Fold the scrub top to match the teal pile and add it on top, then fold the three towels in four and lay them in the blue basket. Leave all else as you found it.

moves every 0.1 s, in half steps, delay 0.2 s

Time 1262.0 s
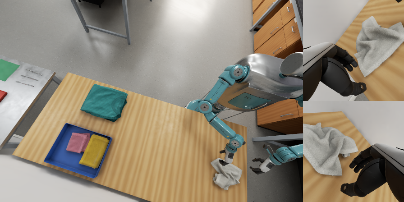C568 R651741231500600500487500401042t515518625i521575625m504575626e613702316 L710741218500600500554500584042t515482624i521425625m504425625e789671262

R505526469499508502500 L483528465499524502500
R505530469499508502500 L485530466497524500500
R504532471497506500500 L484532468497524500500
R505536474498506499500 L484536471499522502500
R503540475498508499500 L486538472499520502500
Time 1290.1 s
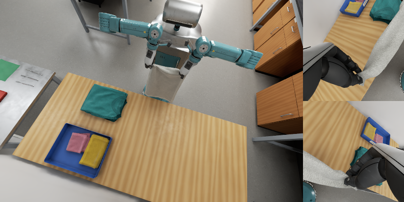C568 R510667378515596526452529418001t514534626i520550625m504550625e446622409 L563666363517596524555471578002t514465626i522447626m503449626e640622361

hold
hold
hold
hold
hold
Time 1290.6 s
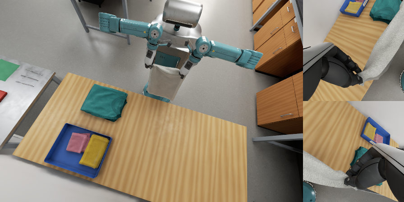C568 R510667378515596526452529418001t514534626i520550625m504550625e446622409 L563666363517596524555471578002t514465626i522447626m503449626e640622361

hold
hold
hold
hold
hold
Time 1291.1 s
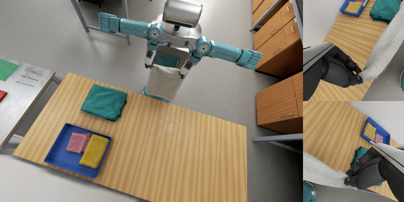C568 R510667378515596526452529418001t514534626i520550625m504550625e446622409 L563666363517596524555471578002t514465626i522447626m503449626e640622361

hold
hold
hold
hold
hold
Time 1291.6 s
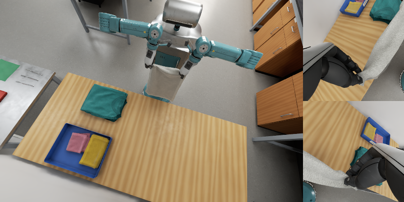C568 R510667378515596526452529418001t514534626i520550625m504550625e446622409 L563666363517596524555471578002t514465626i522447626m503449626e640622361

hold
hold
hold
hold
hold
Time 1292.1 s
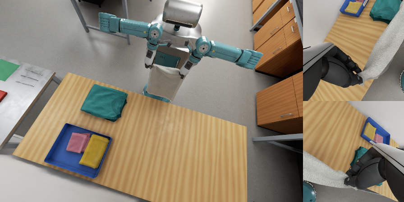C568 R510667378515596525452529418001t514534626i520550625m504550625e446622409 L563666363517596524555471578002t514465626i522447626m503449626e640622361

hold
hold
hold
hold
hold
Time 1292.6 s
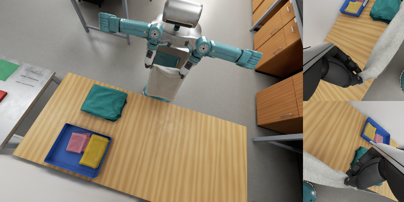C568 R510667378515596526452529418001t514534626i520550625m504550625e446622409 L563666363517596524555471578002t514465626i522447626m503449626e640622361

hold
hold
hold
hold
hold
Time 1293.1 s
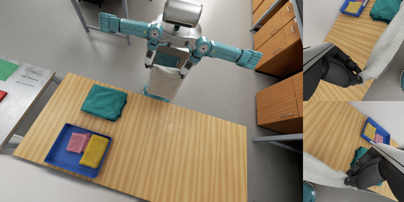C568 R510667378515596525452529418001t514534626i520550625m504550625e446622409 L563666363517596524555471578002t514465626i522447626m503449626e640622361

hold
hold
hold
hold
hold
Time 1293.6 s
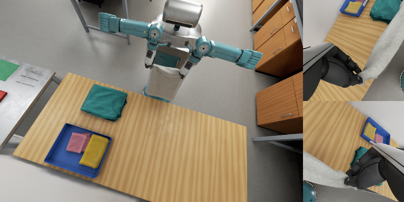C568 R510667378515596525452529418001t514534626i520550625m504550625e446622409 L563666363517596524555471578002t514465626i522447626m503449626e640622361

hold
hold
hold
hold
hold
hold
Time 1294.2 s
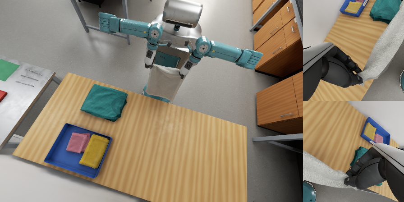C568 R510667378515596526452529418001t514534626i520550625m504550625e446622409 L563666363517596524555471578002t514465626i522447626m503449626e640622361

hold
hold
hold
R500508500 L500510500
R502520501 L500520503
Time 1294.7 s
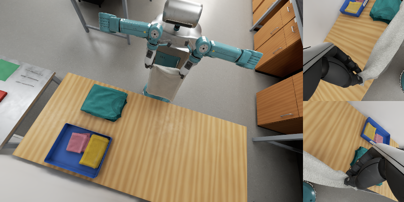C568 R510667378515596526452529418001t514534626i520550625m504550625e446622409 L563666363517596524555471578002t514465626i522447626m503449626e640622361

R502534501 L500532503
R500542503 L502542501
R499544502 L500544500
R498542496 L498542496499500502500e502512494
R494532481497500500500 L496534482498500503500e504512495
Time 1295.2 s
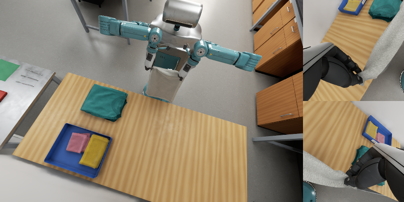C568 R510675378514596525452529417001t514534626i520550625m504550625e445624408 L563674363517596524555471578002t514465626i522447626m503449626e641625359

R492522467496500502500 L492522467498500503500
R490514460495500504500 L490512460495500504500
R489508457493498502500 L489508457495500504500
R489504457493498502500e502502497 L489504457495500504500
R488502456493500502500 L488502456492500504500
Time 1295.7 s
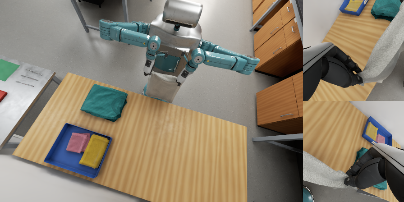C568 R508682371513597523451526417001t514534626i520550625m504550625e445629405 L561681356515597521556474579002t514465626i522447626m503449626e641628357

R488500456492500504500 L488502456492500504500
R488502459494498505500 L489502457495500504500
R488502459495498504500 L489502457495500504500
R489502457493500502500 L489502457494500505500
R489502457493500502500 L488502456494500505500e495502496
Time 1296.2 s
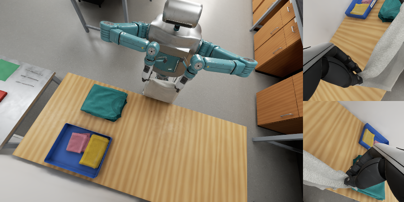C568 R505683359509598518452520415001t514534626i520550625m504550625e446630403 L557681344511598516557480580002t514465626i522447626m503449626e640632355

R489502457493498502500 L489502457495500504500
R488502456493498502500 L488502459495500504500
R488504456495498504500 L489504457495500504500
R489506457495498504500 L489506457495500504500
R489506457493498502500 L489506457495500504500
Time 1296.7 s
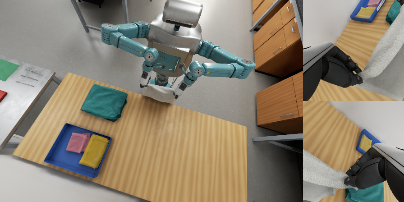C568 R502683347507599512452514413001t514535626i520550625m504550625e447632401 L554682332508599512557486581002t514465626i522447626m503449626e638633353

R488506459493498502500 L489506457495500504500
R488506459496498502500e506506492 L488506456495500504500
R489508457496498502500e510504490 L489508457495500504500
R490508460493498502500e509504492 L490508460
R495506476 L495506476497498500500
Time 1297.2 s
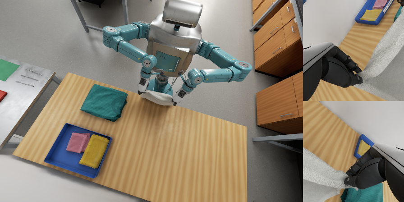C568 R498685335504600509454510412001t514535626i520550625m504550625e449634398 L551684320505600508558491581002t514465626i522447626m503449626e635636351

L498502493
L499498502497500500500
hold
R498500499
hold
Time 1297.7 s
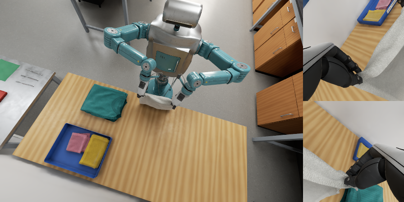C568 R497686331503600506454507411001t514535626i520550625m504550625e450635397 L550685316504600505558493582002t514465626i522447626m503449626e633637350

R498504493500498500500 L499504492
R494510478499498502500 L495512476499500502500
R492518464499498502500 L491518466e488506493
R491524461497496500500 L489524462499500502500
R489526464 L490526463
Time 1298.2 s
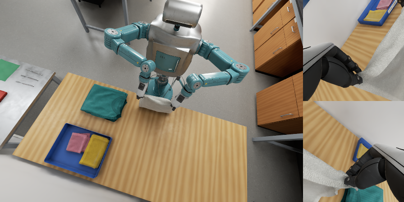C568 R496688328502600506455506411001t514535626i520550625m504550625e450636396 L549686312503600505558494582002t514465626i522447626m503449626e633638349

R489528467497498500500 L492528467497500500500
R492530467497496500500 L492530467496500502500
R494532468497496500500 L491532468
R493532470496498502500 L493532470
R491532471496498502500 L493532470499500502500
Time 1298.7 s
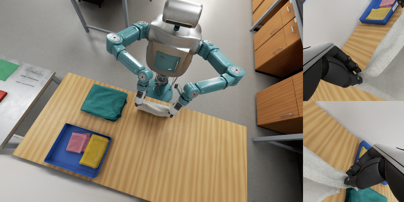C568 R494695318502600504458505409001t514535626i520550625m504550625e452642392 L546694303502600504558496582002t514465626i522447626m503449626e628642346

R490532470 L493532470496500502500
R491532468497498500500 L491532471
R493532470497496500500 L490532470
R493532470e514516488 L491532468499500502500e478514493
R491530468 L491530468
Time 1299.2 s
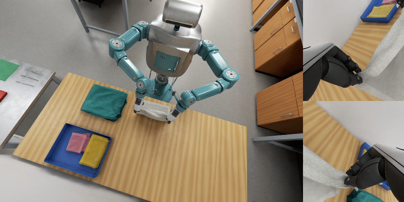C568 R491704310501600502460502408001t514535626i520550626m504550625e455648389 L544703294502600502558497582002t514465626i522447626m503449626e624648344

R491532468499498502500 L494530468
R491532468 L491532468
R491532468497498500500 L491532468497500500500
R491530468 L491532468
R493532470 L493532470
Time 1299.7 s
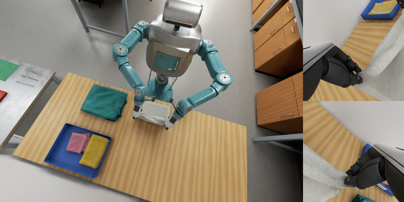C568 R489713301500600502462502408001t514535626i520550626m504550625e459653385 L542711286501600502558498581002t514465626i522447626m503449626e618653342

R494532468497498500500 L493532470499498502500
R493532470 L491532468
R491532471 L493532470
R493532470 L491534471
R493530472500498500500 L493530472
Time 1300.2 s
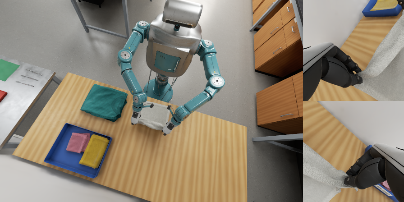C568 R487722292500600501463501407001t514535626i520550626m504550625e466661382 L539720277500600501557499582002t514465626i522447626m503449626e610660341

R494524478 L495524479497500500500
R495516486497498500500 L497514488
L496506495
L500502497
hold
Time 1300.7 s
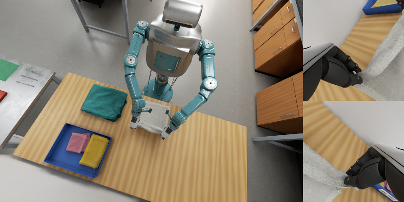C568 R485728287500600500464500407001t514535626i520550626m504550625e475668379 L538727272500600500558500582002t514465626i522447626m503449626e603666341

hold
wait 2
R502498507500502500500 L503498510
R505496516500504500500 L505496521
R507492528500504500500e467478508 L509494532e536478499
R510492537500506500500 L512494541e544476501
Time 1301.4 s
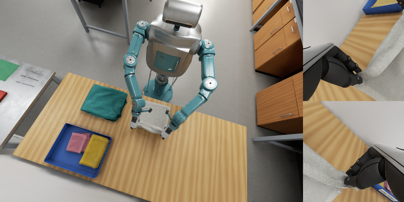C568 R486728287500600500464500407001t514535626i520550626m504550625e474667380 L538727272500600500558500582002t514465626i522447626m503449626e604666341

R511496543500506500500 L513494547e548480503
R511498543500506500500 L513496550e540480503
R510496540502508501500 L513498547
R510498540503508500500 L511498546
R512500541501508498500 L513502547
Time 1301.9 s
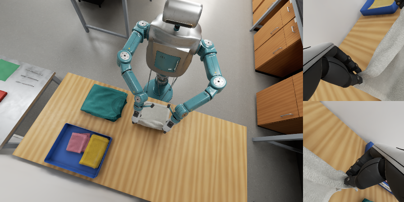C568 R488727297500600499459499409001t514535626i520550626m504550625e464662383 L541725283500600499557501582002t514465626i522447626m503449626e615660341

R511502543500508500500 L513504547502502501500
R511510543500508500500 L512510544
R510520540503506500500 L512518541
R510528537503506500500e492504504 L510528537501502498500
R509530534500508500500e496504502 L509532534e513508502
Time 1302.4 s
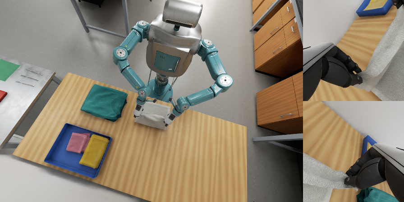C568 R491727308500600499452499412001t514535626i520550625m504551625e458660386 L544726296499600499558501581002t514465626i522447626m503449626e624659343

R509532532500508500500 L508534533e510510503
R507534530502506501500 L509534532500502500500e510514503
R509534532502506501500 L509536532
R509534532500506500500 L509536532502502501500
R508534533501506498500 L508534533
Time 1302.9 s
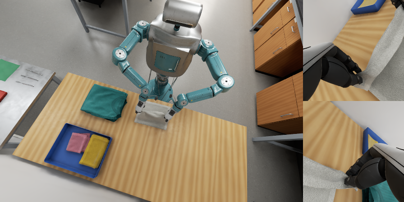C568 R493735318500600500446500416001t514535625i520550625m504551625e457662386 L547734305500600500559500581002t514465626i522447626m503449626e628662344

R508532533501508498500 L509532534500502500500
R507530535500508500500 L508532536
R509530534500508500500 L508532536
R509530534500508500500 L509530534500502500500
R509530534500508500500e506514499 L511530536
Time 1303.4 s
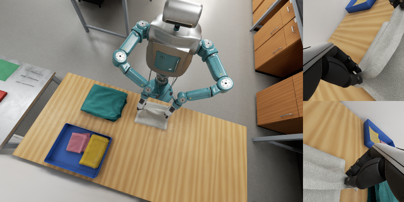C568 R496744327500600500441500419001t514535625i520550625m504551625e456667387 L549744314500600500561500580002t514465626i522447626m503449626e632668345

R508530536502508501500 L510530537
R509530534502508501500 L508530536
R509530534500508500500 L508532536501502498500
R508530536500508500500 L510530537e505516504
R508528536500510500500 L510530537500502500500e506516505
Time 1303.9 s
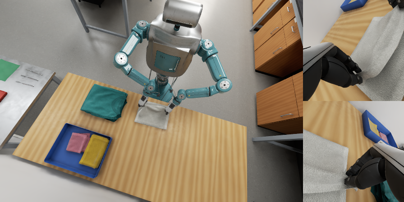C568 R498752336500600501435500424001t513535625i520550625m504551625e457672387 L552752324500600500561500579002t514465626i522447626m503449626e634674347

R509528534500510500500 L509528534
R509520529500508500500 L509522529500502500500
R505516521500506500500 L506516522
R502508511 L502510511
hold
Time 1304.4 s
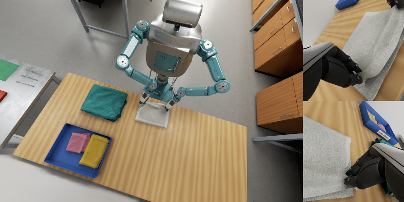C568 R501760345500600500429500430001t513535625i520550625m504551625e458679388 L554759333500600500563500578002t514465626i522447626m503449626e636679348

R500500500 L500500500
hold
hold
R501504498500502500500 L501504498
R501508498500504500500 L501508498
R501514498499506502500e512506497 L502514497499502502500
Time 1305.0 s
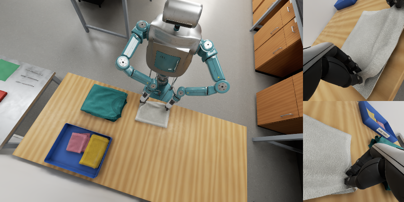C568 R501761347500600500428500431001t513535625i520550625m504551625e458680388 L555761335500600500563500578002t514465626i522447626m503449626e636680349

R501518496499506502500e516508495 L502518497
R502520497499506502500 L504520498
R501520498499508502500 L504520498500502500500
R501516498499506502500 L502516497499502502500
R502512497500504500500e505518504 L501510498
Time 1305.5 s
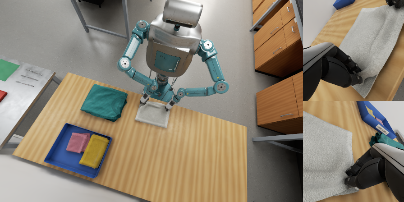C568 R501765346499600499424499435001t513535625i520550625m504551625e461682387 L555765334499600500564501577002t514465626i522447626m503449626e636682350

Re499516504 L501504498
hold
L500502500
hold
Lt502481494m501507497
R497502500t503511496i501498499m500502499 Lt502489496i499504497m501500498
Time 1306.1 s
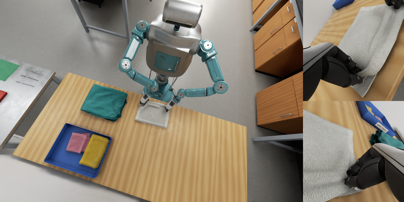C568 R501767345499600499422499437001t513535625i520550625m504551625e463685387 L556767334499600499564502576002t514464626i522446626m503449626e637684350

Rt502496498i501512501m500515500 L503502500t501505499i499490500m501486501
R497502500t502485499i501521501m500520501 Lt501515499i499482500m501480501
R497502500t502483499i500525499m500517500 L503500500t501519499i499484499m501483499
R496504502i500523498m500518500 L503500500i500485499m500484498
Rt500493500i500516497m501515499 Lt500507499i500492499m500487497
R497502500i500505499m501512499 L503500500t500501500i500496500m500492499
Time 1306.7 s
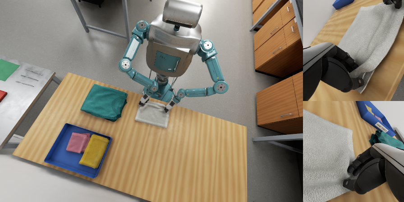C568 R501767346499600499422499437026t515525624i521566626m504567625e462685388 L556767334499600499564502577027t515475625i521432626m504432626e637684350

R497500500i500498501m500501500 L503500500m500499500
Rt500503501i500500502m500501501 L503500500m500503501
R497500500t500509500i500498501m499498501 Lm500504501
R496500502t500513498i500496500m500498500 L503502500
Rt500515497i500493499m500496499
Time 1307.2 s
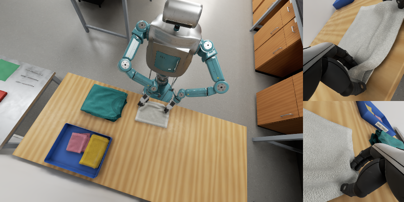C568 R500767346499600499422499437045t515518624i521578625m504579625e462686388 L557767334499600499564502577042t515481624i521425625m504423624e638684351

R497500500t499494500i500498500m500496500 L503500500
R497500500t499488501
R497500500t499484502 L503500500
Rt500489500
Rt500493500 L502500501
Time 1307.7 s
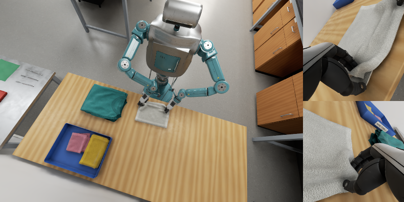C568 R499767346499600499422499437036t515524624i521574625m504576625e461685388 L558767334499600499564502577041t515481624i521425625m504425625e638684351

hold
hold
Rt500500501
Rt500501501
R500496500t500502501 L500500500502502497500
R499490502t500503500 L498498499506504495500
